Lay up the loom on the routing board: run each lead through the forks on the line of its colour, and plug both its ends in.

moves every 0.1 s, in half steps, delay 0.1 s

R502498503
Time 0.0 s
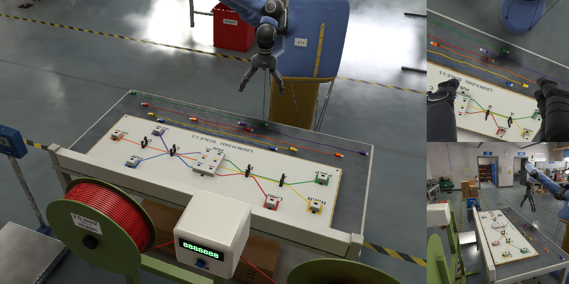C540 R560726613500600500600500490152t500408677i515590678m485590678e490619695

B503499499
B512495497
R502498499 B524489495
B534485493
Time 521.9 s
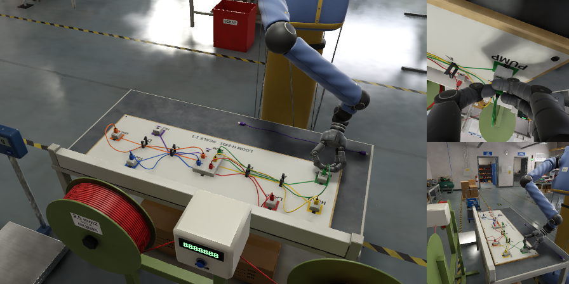C540 R621777532464562430593525474000t500487661i515498656m485516662e568653588

hold
R500500503500500500500
hold
R498498501505500496500
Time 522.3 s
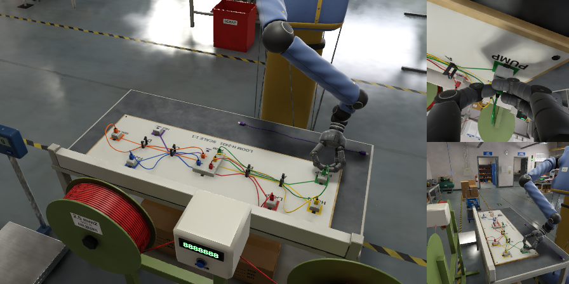C540 R620777532465563430594524475000t500487661i515498656m485516662e567652588

R497498500513500493500
R498498501518500494500e470476492
R501498504521500492500
R500498503523500491500
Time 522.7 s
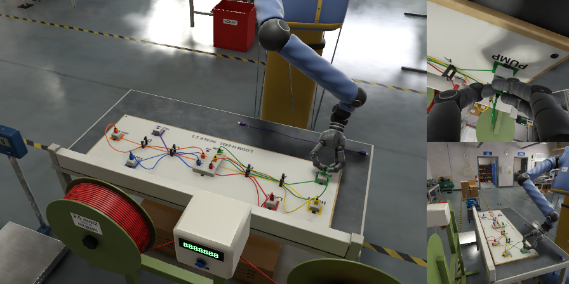C540 R620777532467569435595522476000t500487661i515498656m485516662e563649587

R497498500525500490500
R498502501523498491500
R498504501519496491500
R500506503508500494500
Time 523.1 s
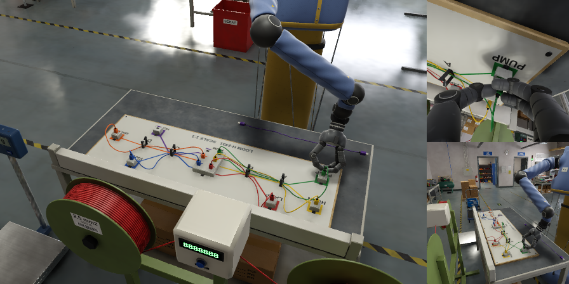C540 R620777532473580447596519480000t500487661i515498656m485516662e554645586

R500510503499506496500
R502514503500502500500
R501516502507494507500e514502499
R500516500
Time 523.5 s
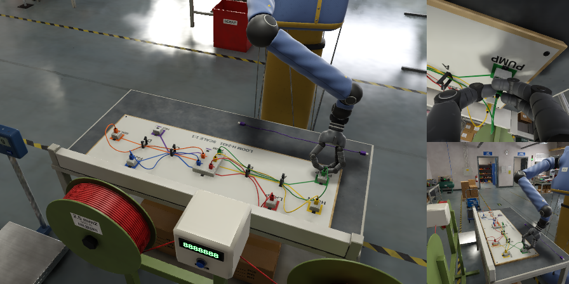C540 R620777532474582449596517479000t500486661i515498656m485516662e552645587

R498512501502502499500
R498514501498504497500
hold
R498512501t500519487m500480491
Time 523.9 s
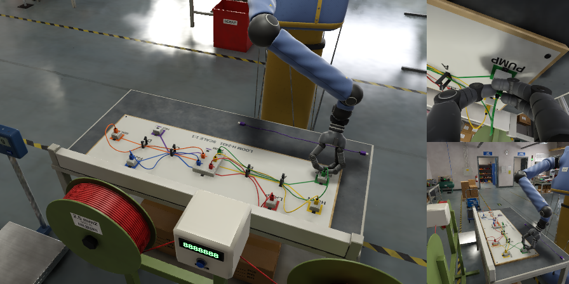C540 R620779532474582450596518480000t500486660i515498656m485516661e553645587

hold
hold
R500504500
R501496502500500500500t500517489i500496497m500481491
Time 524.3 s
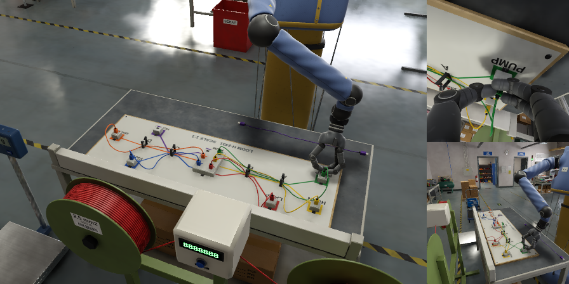C540 R620779532474582450596518480000t500487660i515498656m485517662e553646587

R501494502t500508495i500498498m500491496
Rt500499500i500500499m500500499
Rt500498500i500501500m500501500
Rt500496500i500503500m500503499
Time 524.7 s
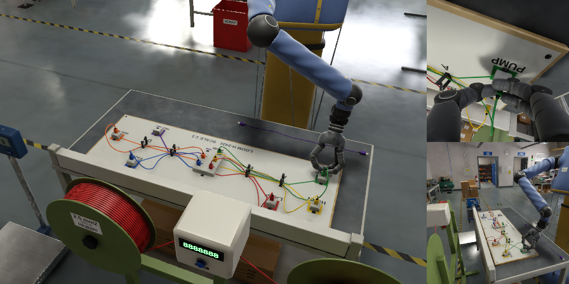C540 R620779532474582450596518480000t500487660i515499656m485517662e552645587

R503496500t500495500i500504501m500504500
Rt500490500i500517502m500509499
Rt500493499i500518503m500506499
Rt500496499i500516503m500501499
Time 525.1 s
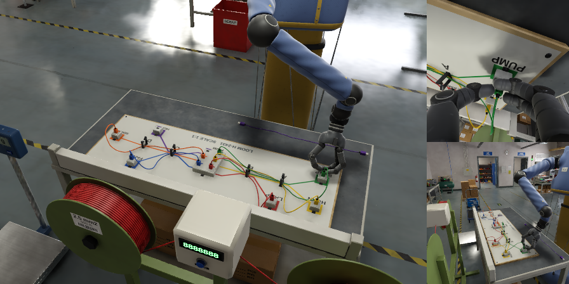C540 R620778532474582450596518480009t500481660i515504657m485522662e553645587

Rt500500499i500509502m500497499
Rm500496499
Ri500502501
hold
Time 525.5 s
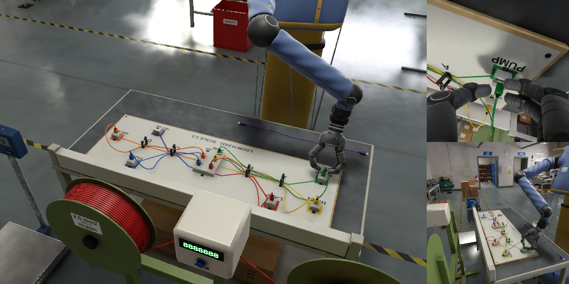C540 R620778532474582450596518480021t500477659i515519659m485523661e553645587

hold
R505492506t500497500i500504500m500503500
R507484513
R513468525
R517454537499502498500m500501500
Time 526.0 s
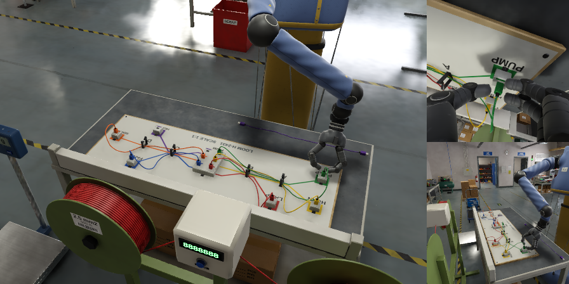C540 R621777533474583450596518480025t500475659i515523660m485523660e553645586

R523446545500502493500e489476495
R528446549499502486500e469470495
R532456544500502473500
R529470536502502462500
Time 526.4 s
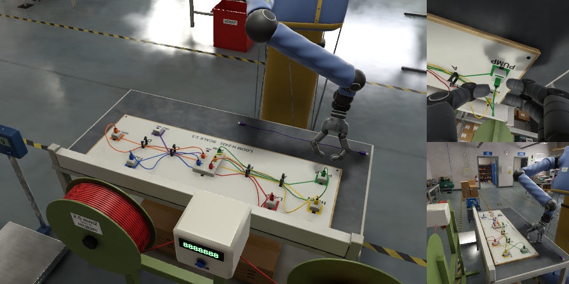C540 R625766542479584449597511479027t500474659i515524660m485524660e549639586

R526480526502502452500
R525488521502502444500e355520541
R526492518502502442500e353530553
R527492517504502440500e358542563
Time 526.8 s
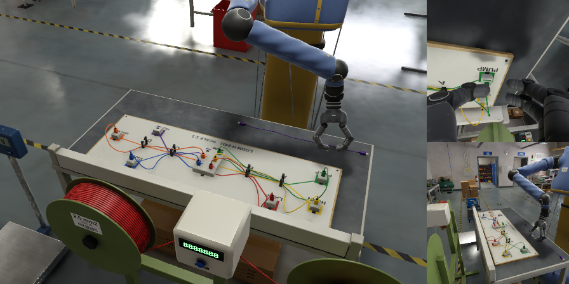C540 R632762548506587450595480477027t500474659i515524660m485524660e526641590

R527494517504502440500e371554571
R526498518505504442500e388560574
R525500517509506441500e407564572
R524502512515508442500
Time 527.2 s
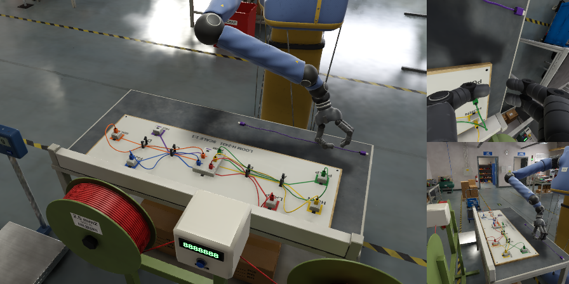C540 R638761552539579453578445472027t500474659i515524660m485524660e501651603

R524504512520508446500
R523508515524510448500
R525508514529514452500e473564552
R527508517533514457500e486558542
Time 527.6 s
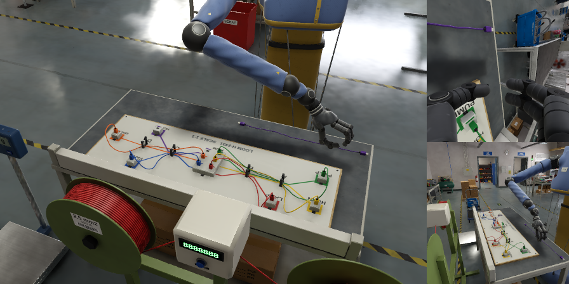C540 R644762555564566460550425457027t500474659i515524660m485524660e490664616

R530508518536516461500e497554534
R534510520540518466500e504550526
R536508519543520474500e515542517
R540508521544522483500e520534508
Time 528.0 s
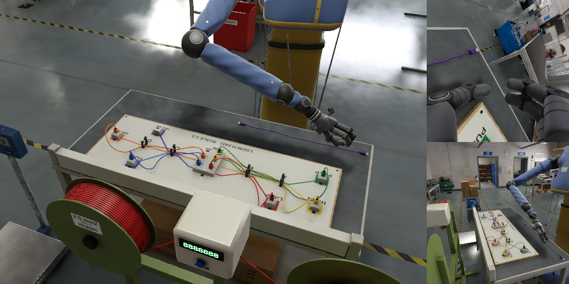C540 R651764559577555468521430431027t500474659i515524660m485524660e489675623

R545512524544524493500e534528495
R551518530544526503500e545524484
R563526533541530512500e568520471
R573538539538530519500
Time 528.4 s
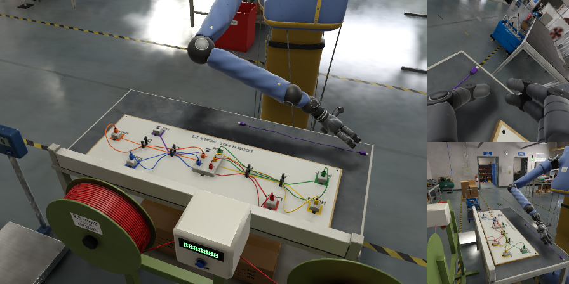C540 R660767564575560473502457410027t500474659i515524660m485524660e496682622

R574546540532528524500
R570552538526524526500e609522463
R554550530518518521500
R535542521512512516500
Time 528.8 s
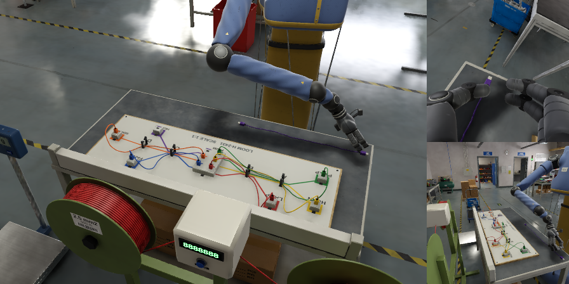C540 R675777572560576476487480403027t500474659i515524660m485524660e517688615

R517530513507506510500
R505518504
R503510500
hold
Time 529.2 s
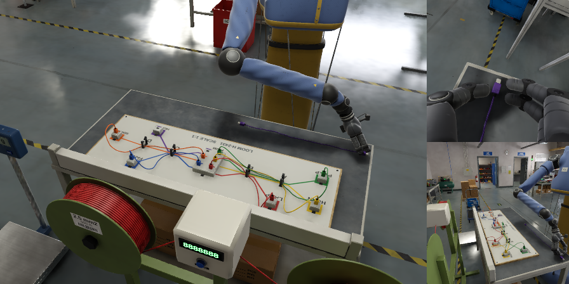C540 R679785575553582477482485403027t500474659i515524660m485524660e527691614

hold
R501498502
hold
R501498502500502500500
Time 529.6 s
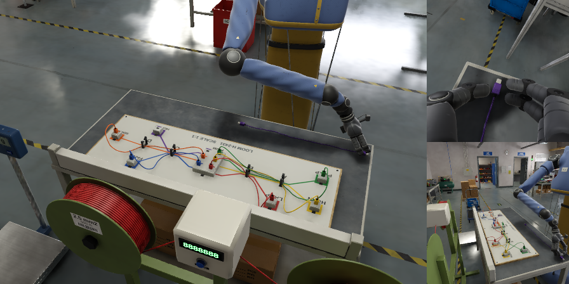C540 R679786575553582478483485403027t500474659i515524660m485524660e527692614

hold
hold
R504500502t500502499i500499500m500498499
R505504504t500506497i500496498m500495498
R505508504498502501500t500503499i500498499m500498499e504500499
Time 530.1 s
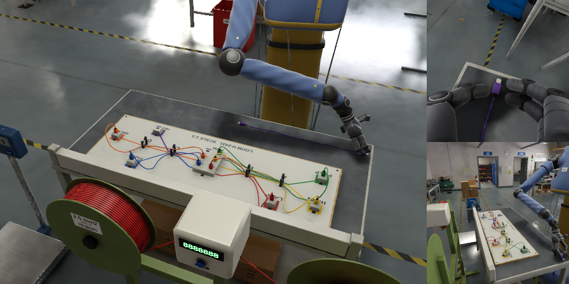C540 R679786575553582477482485403027t500475659i515524660m485524660e527692614

R502510503t500506497i500495498m500496498
R501510502t500497501i500501501m500501501
R503510500500500500500t500501500i500498500m500498500
R503508500t500497502i500501501m500501501
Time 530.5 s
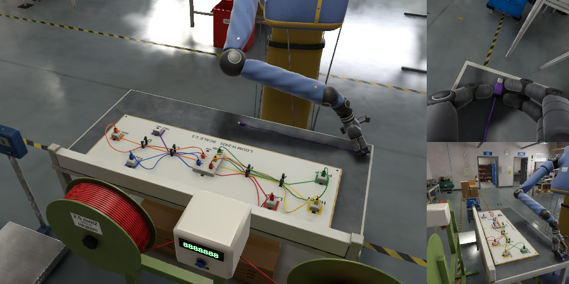C540 R679788575552582476481484403018t500480656i515520659m485520659e528693614

R501508502m500501501
R501510502i500501501
R501510502
R502508503
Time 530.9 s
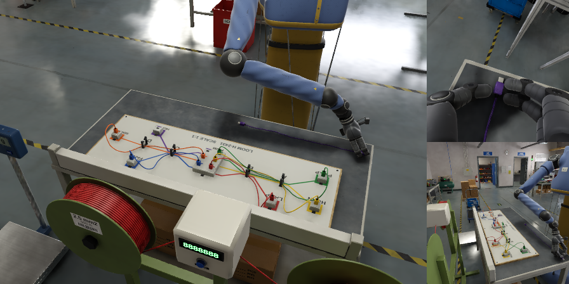C540 R679790575552582476481484403021t500477658i515521659m485521660e528694615

R501498502
hold
hold
hold
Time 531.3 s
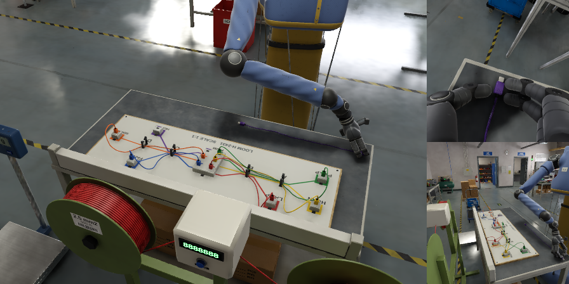C540 R679791575552582476481484403022t500477658i515521660m485522660e528694615

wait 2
R504498502
R504496502
Rm500499500
R503498500
R503500500t500505500i500496500m500496500
Ri500495500m500495500
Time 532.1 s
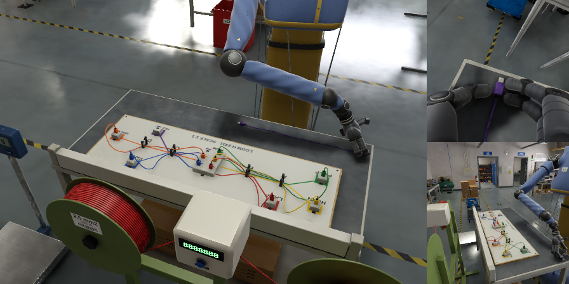C540 R680791575552582476481484403022t500477658i515521660m485521660e529694615

Rm500495500
Rt500503500i500495500m500495500
Rt500503500i500495500m500495500
Ri500495500m500495500
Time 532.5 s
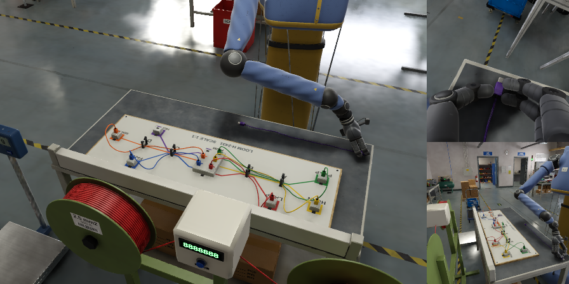C540 R680791575552582476481484403012t500482658i515517660m485517660e529694615

Rt500498500i500495500m500501500
Ri500495500m500501500
Ri500495500
Rt500502499i500500499m500499499
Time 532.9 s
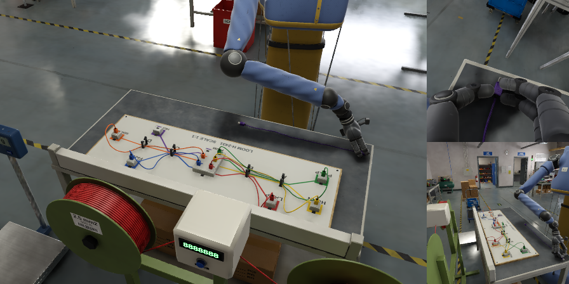C540 R680791575552582476481484403009t500481659i515511660m485515660e529694615

Rt500506498i500499499m500496499
hold
Rt500504499
Rm500495499
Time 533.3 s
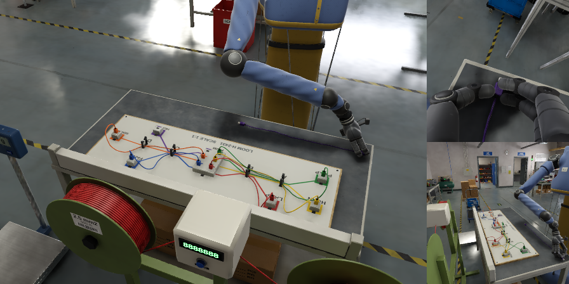C540 R680791575552582476481484403006t500483658i515509659m485515660e529694615

Rm500496499
Ri500499499m500495498
Rt500504498i500498499m500494498
Rt500506497i500497498m500493497
R501492502t500511494i500494497m500489495
R501480502t500515491i500491495m500486493
